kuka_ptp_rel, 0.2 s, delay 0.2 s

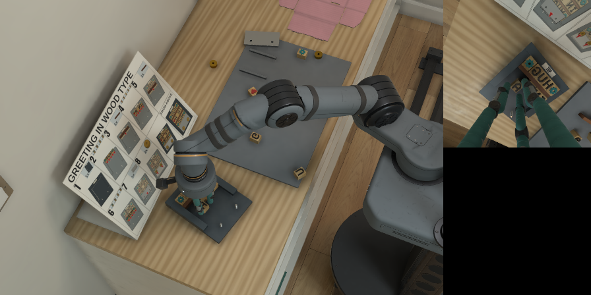R joints 18 -60 55 66 -19 69 127, 559 274 49, 0 1 -100, 97 -24 0, 32. Torso joints 723. Base. Camera 142 825 1644, 24 -40 -88, -91 -41 -6

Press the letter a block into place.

PTP_REL {A1 1.35, A2 -4.01, A3 -1.23, A4 3.05, A5 0.74, A6 -2.21, A7 3.36}
